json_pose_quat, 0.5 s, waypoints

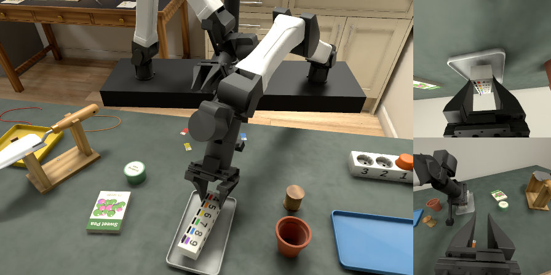R 344 -76 191, 89 -29 -36, -38 -90 -20, 25. L 577 -28 41, 56 -21 -80, 33 94 -1, 40. Camera 974 0 580, -75 -7 -66, -8 100 -2
{"right": {"position": [0.344, -0.076, 0.191], "rotation": [0.029, 0.797, -0.217, 0.564], "gripper": 0.025}, "left": {"position": [0.577, -0.028, 0.041], "rotation": [0.307, 0.159, 0.936, -0.057], "gripper": 0.040}}

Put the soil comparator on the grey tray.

{"right": {"position": [0.344, -0.076, 0.190], "rotation": [0.030, 0.797, -0.216, 0.564]}, "left": {"position": [0.579, -0.028, 0.027], "rotation": [0.308, 0.159, 0.936, -0.058], "gripper": 0.030}}
